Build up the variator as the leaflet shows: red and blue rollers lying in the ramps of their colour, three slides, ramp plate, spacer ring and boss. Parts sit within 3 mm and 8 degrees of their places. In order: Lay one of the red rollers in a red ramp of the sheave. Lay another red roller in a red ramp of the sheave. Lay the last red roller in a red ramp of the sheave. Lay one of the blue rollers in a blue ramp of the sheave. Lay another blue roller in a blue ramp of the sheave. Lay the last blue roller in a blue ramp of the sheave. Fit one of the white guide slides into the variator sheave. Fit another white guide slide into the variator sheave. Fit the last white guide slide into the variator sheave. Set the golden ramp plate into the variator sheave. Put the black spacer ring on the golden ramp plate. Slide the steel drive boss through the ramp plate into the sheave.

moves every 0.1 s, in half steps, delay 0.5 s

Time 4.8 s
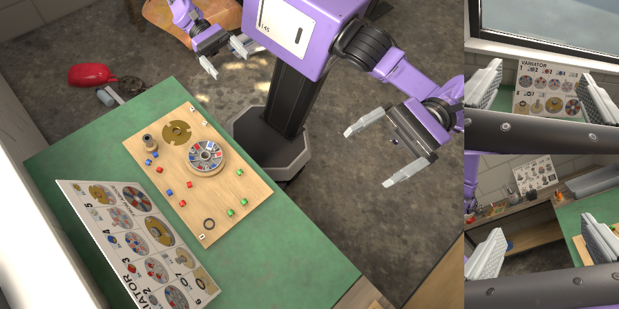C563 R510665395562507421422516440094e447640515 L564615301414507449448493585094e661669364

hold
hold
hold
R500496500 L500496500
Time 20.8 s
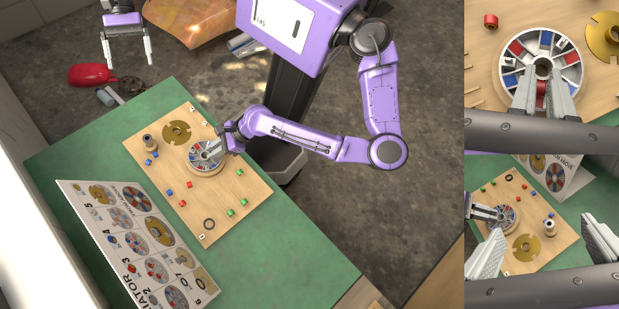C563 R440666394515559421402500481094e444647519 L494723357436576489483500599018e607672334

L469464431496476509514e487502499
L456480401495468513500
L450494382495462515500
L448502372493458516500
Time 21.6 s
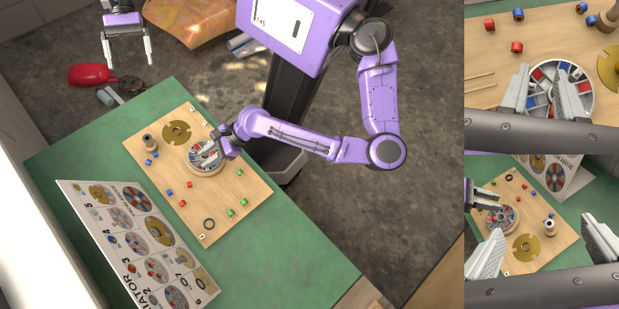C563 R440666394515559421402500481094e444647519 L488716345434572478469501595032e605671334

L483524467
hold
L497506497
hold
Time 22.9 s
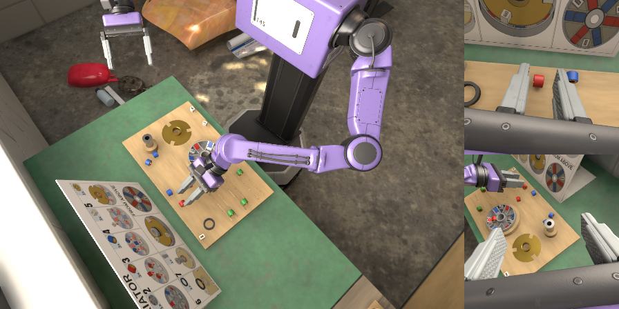C563 R440666394515559421402500481094e444647519 L475722318437563455443500582032e593678337

hold
L502500500500500502481
hold
hold
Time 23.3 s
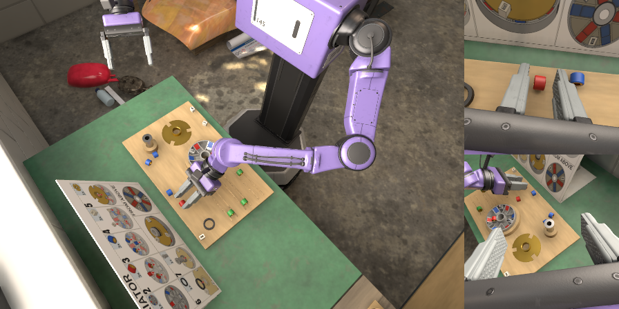C563 R440666394515559421402500481094e444647519 L473726317438563454441500580032e591680338

L500500500
hold
hold
L500488500
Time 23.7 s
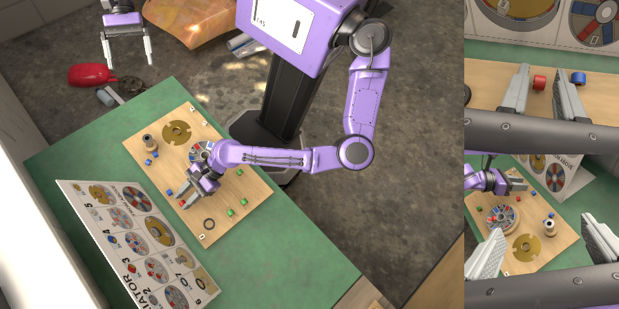C563 R440666394515559421402500481094e444647519 L473727317438563454441500580032e590680338

L500476502500498500500
L507460515500492500500
L513454534500482500500
L522460557500472500500
L530472573498462500500
L534482583498456500500e461508510
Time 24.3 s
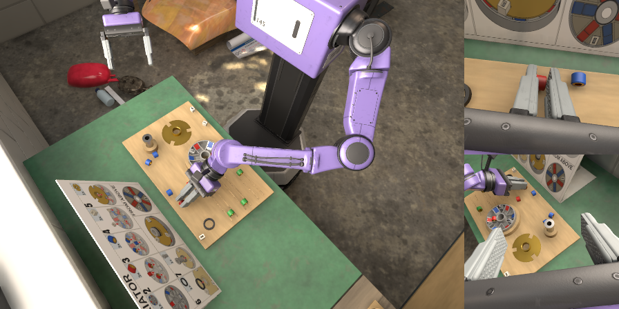C563 R440666394515559421402500481094e444647519 L473727317437563454440500580015e591680338

L537486586498454500500
L537488588500454500500
L537488588500454500500
L534492583500456500500
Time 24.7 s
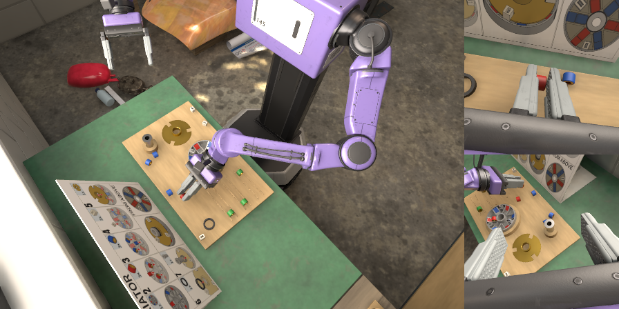C563 R440666394515559421402500481094e444647519 L475720321441563449434500575015e590678337

L530498573498460500500
L521510551498472500500
L512520528
L506520511
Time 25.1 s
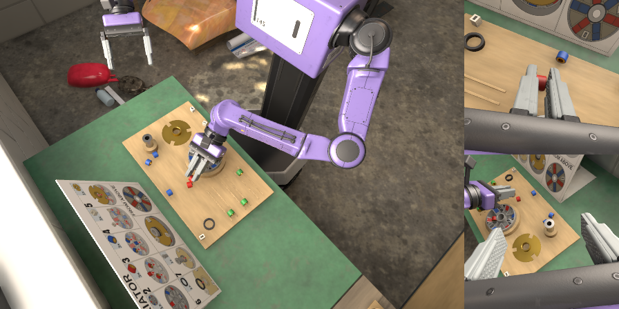C563 R440666394515559421402500481094e444647519 L481718335456562435417500556015e583679339

hold
hold
hold
hold
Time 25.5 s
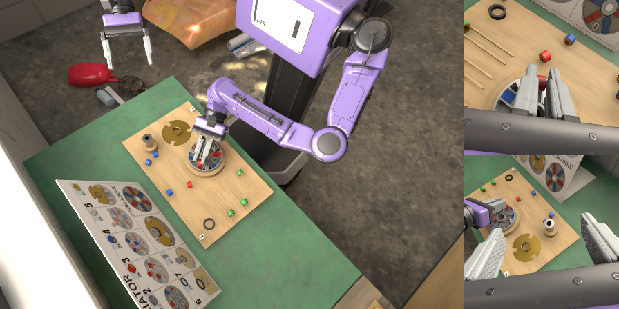C563 R440666394515559421402500481094e444647519 L487717348471561427407499537015e572676341

L500502500
L500506500
L500510500
L500514502
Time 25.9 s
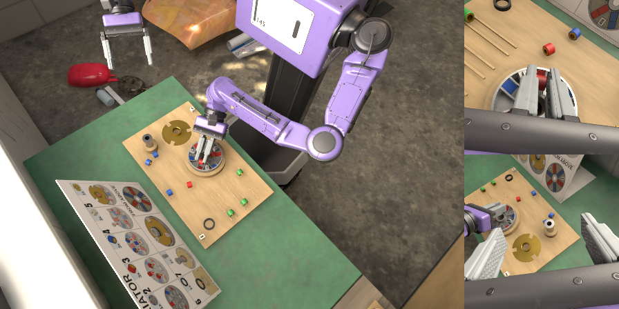C563 R440666394515559421402500481094e444647519 L487719349473561426406500534015e571677342

L500514502
L500514500e504514507
hold
hold
hold
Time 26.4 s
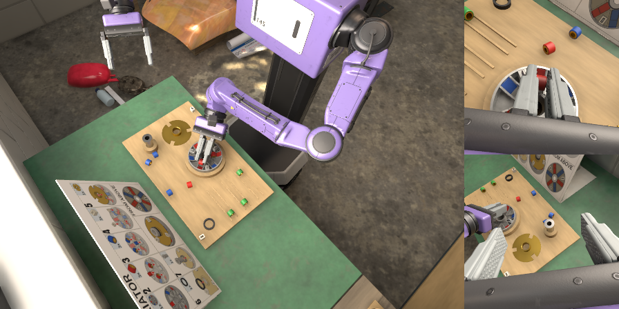C563 R440666394515559421402500481094e444647519 L487721349473561426406500534015e571677342

hold
hold
L500500500502500500503
hold
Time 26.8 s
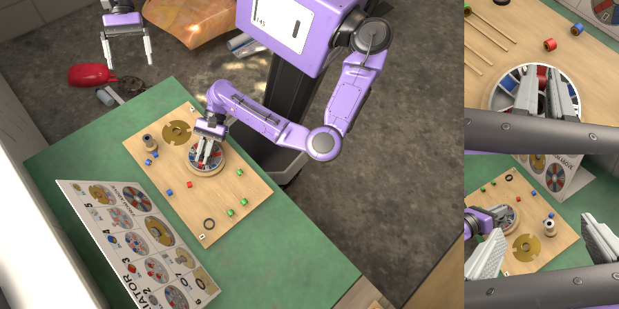C563 R440666394515559421402500481094e444647519 L487723349473561426406500534015e571679343

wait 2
R503504495 L500494500
R508510488 L500482500
R519524473500498500500 L502460498
R531540454500496500500 L504432491
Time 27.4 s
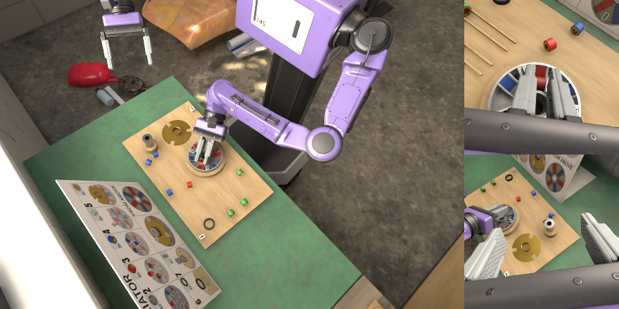C563 R440666394515559421402500481094e444647519 L487723349473562426406500534018e571679343

R543554435 L513414473500502500500
R551566423502496500500 L527414445500506500500
R556572416502494500460 L542432419502508498507
R559576412502494502460 L552454399502512498500e608492468
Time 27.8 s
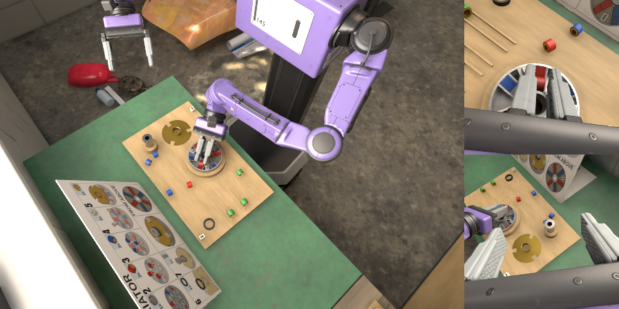C563 R441667393515559421402500481094e444647519 L487721349473562426406500534018e571679343

R561576411502494502460 L555472388502512498500
R561576411500494502478e496554405 L559484383502512500500
R559576412500494500500 L557490385502512500500
R559578412500494500500 L553496394502512500500
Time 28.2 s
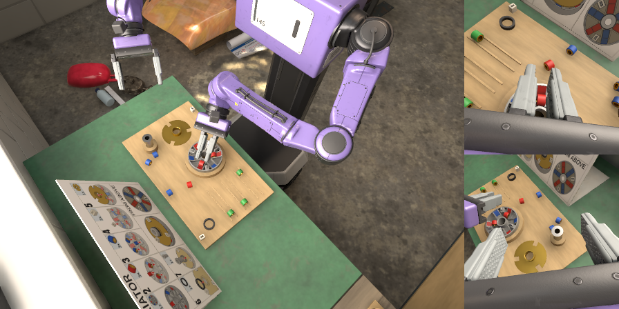C563 R449678380518560422402500478077e439654506 L491707342471562427407500537025e578671336

R559578412 L541504417502510500500
R559578412502496502500 L526516449
R557578412502496502500 L513520477
R557576412500494502500
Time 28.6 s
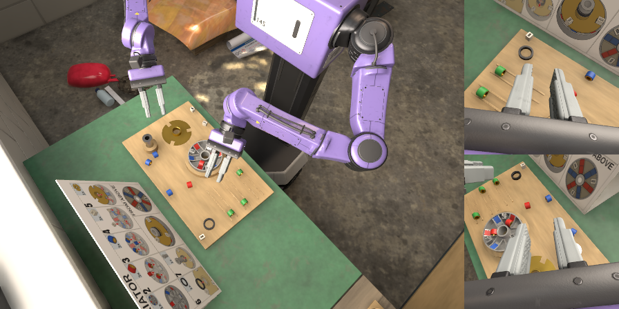C563 R457689367520561423403500475032e437660494 L499703325467564430410500543025e593671333

R554574417500494500500e542544411
R551572423 L500502500
R540562438500498500500
R526550458
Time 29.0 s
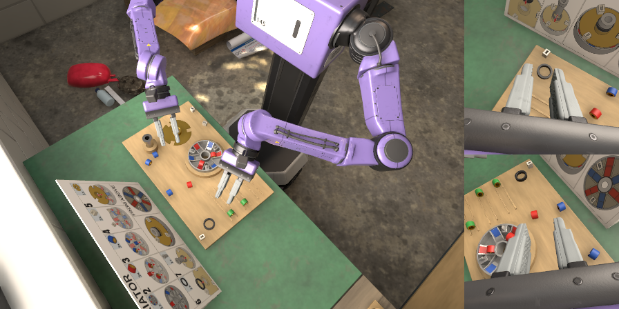C563 R467702352522562425404500472032e439668478 L505704312464565433412500547025e607669333

R513534477 L500500502
hold
R500506498500500500500
hold
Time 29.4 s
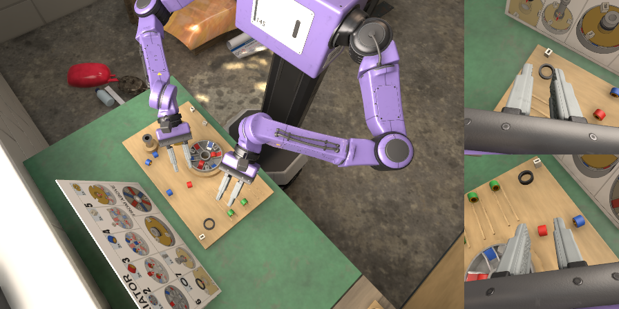C563 R476715337525562426405501468032e445675462 L505705311464564433412500547025e608670333

hold
hold
R501506496
R503512493500498500500
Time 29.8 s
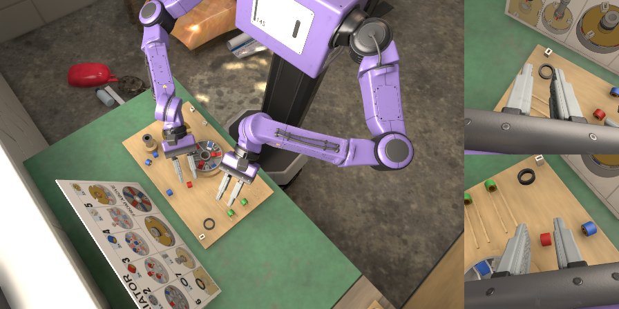C563 R478721333525562426405500468032e449678456 L505706311464564433412500547025e608670333

R504524489500496500500
R503530485
R503530485500496500500
R504524489
R503516493
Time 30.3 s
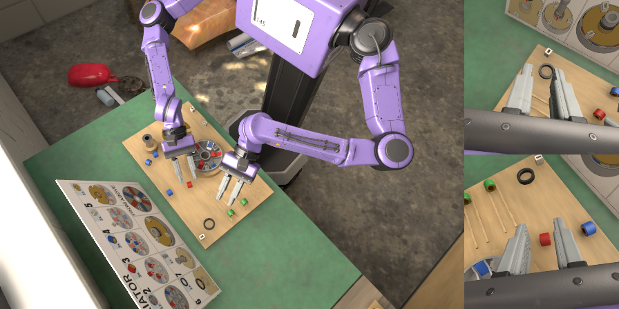C563 R478721333525562426405500468032e449678456 L506706311464564433412500547025e608670333

hold
R500502500
R500500500500500502481
hold
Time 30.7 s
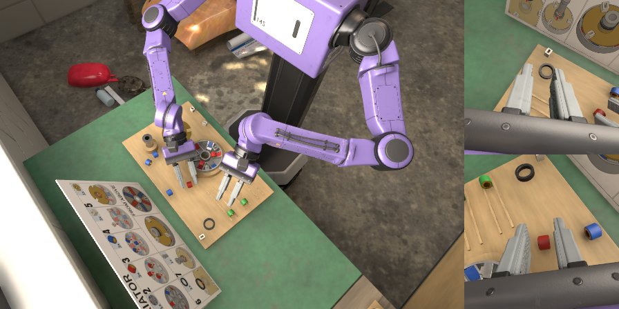C563 R479726331527562427406501466032e451679454 L506706311464564433412500547025e608670333

hold
hold
hold
hold
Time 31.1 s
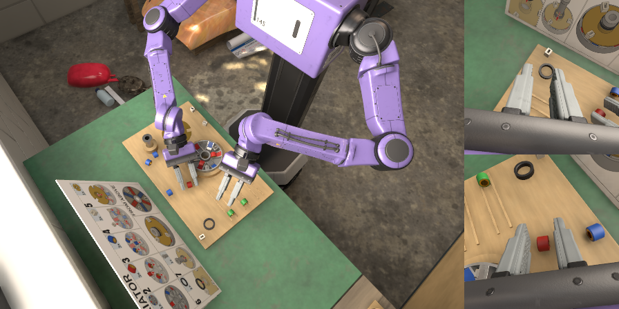C563 R479727330527562427406500465032e453680452 L506706311464564433412500547025e608670333

hold
R500488500
R500474502
R502450510500496500500
R507434523502492502500
R515438552507482505500
R524456583514472507500e462468543
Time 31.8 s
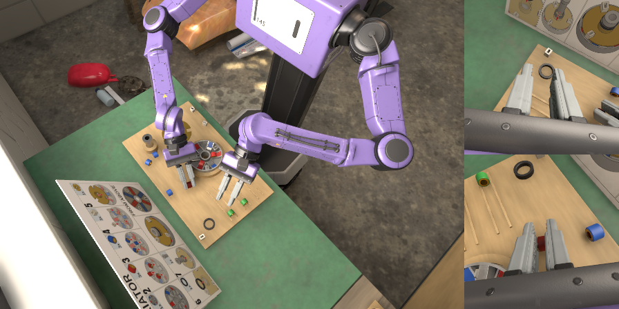C563 R479727330527563427406500465015e452680452 L506706311464564433412500547025e608670333

R529480604516464509500
R533496614519462510500
R532508608518464508500
R529516594516468509500
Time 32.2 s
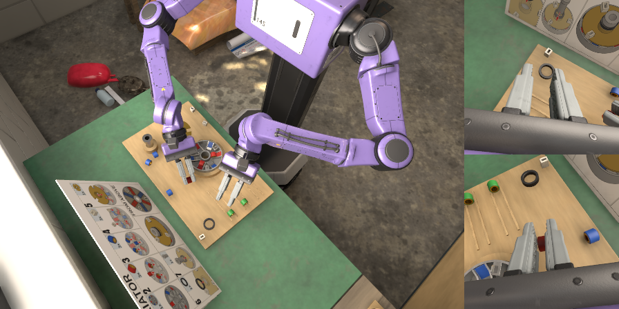C563 R480719332528563428407500463015e450677454 L506706311464564433412500547025e608670333

R520524563511478506500 L500500500
R512528534507486503500
R505522515
hold
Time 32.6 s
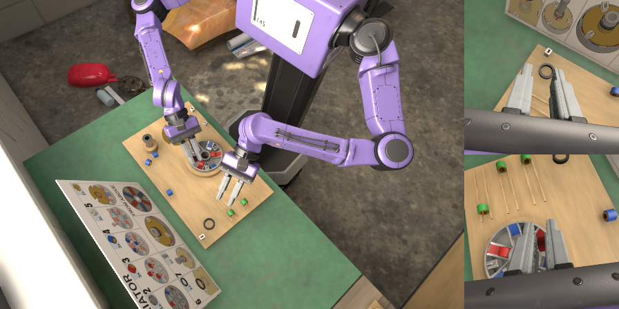C563 R485715349537571440416499446015e444672462 L505706311464564433412500547025e608670333

hold
hold
R500502500
R498506498
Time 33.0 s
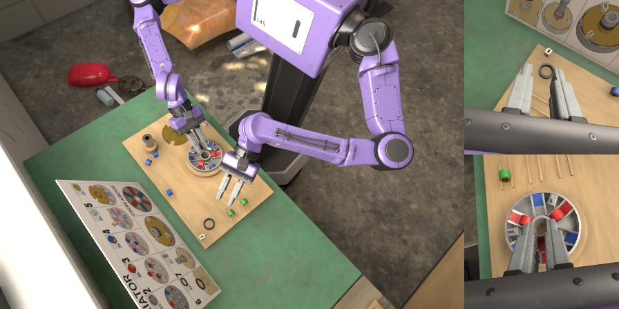C563 R488719359542575449423500436015e441669467 L506706312464564433412500547025e608670333

R498510498
R498514500
R500514500
R500514502
hold
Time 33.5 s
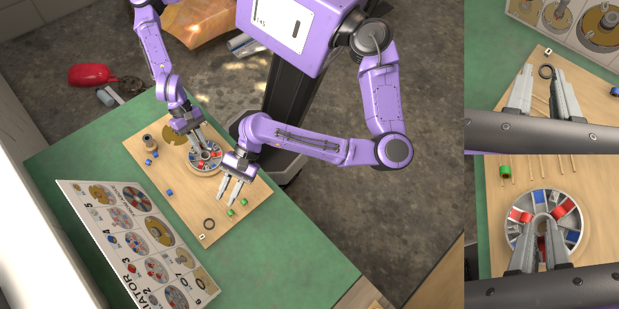C563 R488720359542576450423500436015e441670467 L505706311464564433412500547025e608670333

hold
R500502500
hold
hold
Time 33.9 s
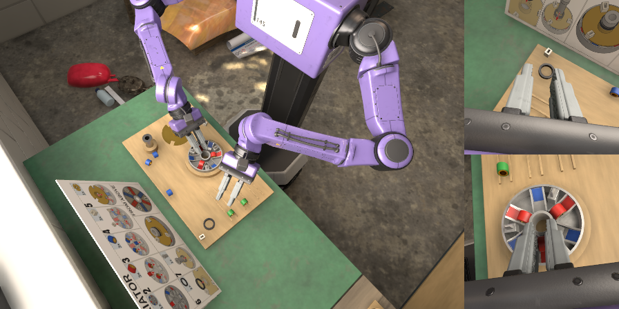C563 R488722359542576450424500436015e442671467 L505706311464564433412500547025e608670333

hold
R500500500500500500503
hold
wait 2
R500492500
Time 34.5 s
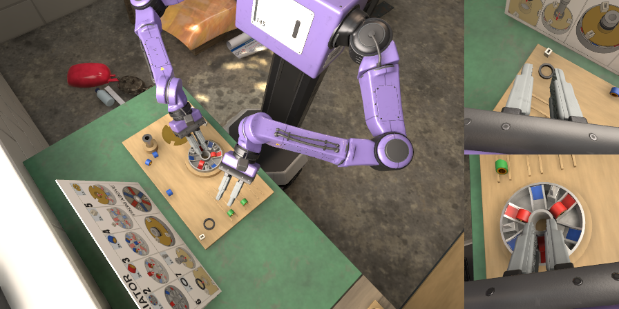C563 R488723359542576450423500436015e442671467 L505706311464564433412500547025e608670333

R500480500
R492466490498502498500
R473458471495502497500
R451464445490504494514
R432478421488506490500
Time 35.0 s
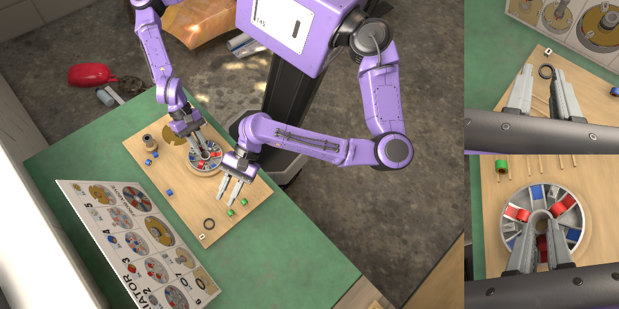C563 R488723359542576450423500436018e442671467 L505706311464564433412500547025e608670333

R418494405485508489500
R411502399485508487500
R411508401485508489500
R416510406485508489500
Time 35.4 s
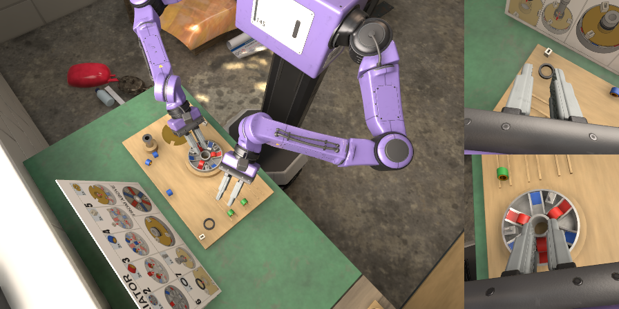C563 R486719358542575449423500436018e441670466 L506706312464564433412500547025e608670333

R436514422488506492500
R464522446491504496500
R487522470
hold
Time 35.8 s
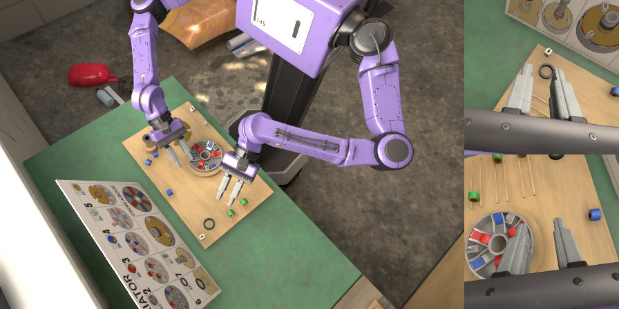C563 R474716343545568442421500439032e445671459 L505706311464564433412500547025e608670333

R499508496
R500502498500502500500
R500502500
hold
